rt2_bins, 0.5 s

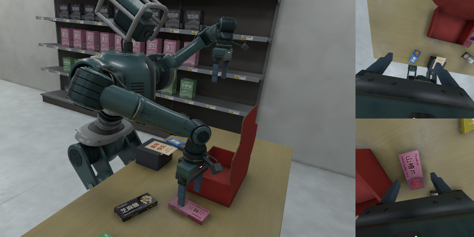R 467 -233 64, 1 -1 -100, -12 -99 1, 80. L 372 188 360, 0 0 -100, 0 -100 0, 110. Base. Camera 697 -819 534, -42 84 -34, 88 47 9

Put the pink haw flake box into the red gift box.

0 130 130 92 128 128 128 133 126 123 124 128 123 131 70 128 128 128
